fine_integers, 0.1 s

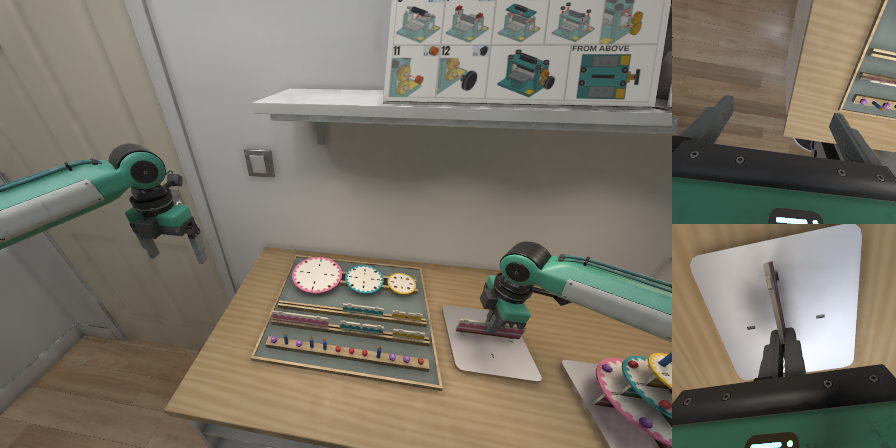R 582 -301 57, 0 0 -100, -100 0 0, 3. L 528 438 236, 0 0 -100, 0 -100 0, 110. Base. Camera 143 14 615, 82 13 -55, 15 -99 0
58217,-30137,5702,22258,-22153,20,344,52827,43817,23620,31406,-2,-30,11000,0,0,0

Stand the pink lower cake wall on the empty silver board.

58135,-30228,5423,22253,-22152,24,9,52834,43803,23620,31412,-2,-13,11000,10,15,2
